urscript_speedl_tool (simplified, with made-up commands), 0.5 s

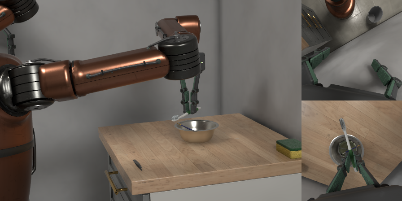R 117 369 1618, 0 100 0, -84 0 54, 14. L -592 205 1884, 0 100 0, -86 0 51, 138. Camera 480, -1 21 98, 100 4 0

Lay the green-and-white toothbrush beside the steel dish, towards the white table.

right: speedl(in_tool([0.089, -0.208, 0.019, 0.01, -0.01, 0.95]), a=5)
right: rq_move(254)
left: speedl(in_tool([0.000, -0.001, -0.001, 0.00, 0.00, 0.00]), a=5)
left: rq_move(0)
